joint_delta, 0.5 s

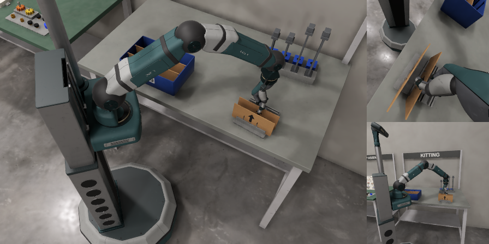R joints 2 49 74 55 -120, 667 -60 94, 30 -53 -79, -36 71 -61, 0, tips 50 55 113, 20 45 120, 5 40 64. Torso joints 666. Base. Camera 98 -779 1142, 17 57 -81, 96 -27 1

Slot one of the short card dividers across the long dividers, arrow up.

R500500502498499501t500500500i500500500m500500500 B500500500
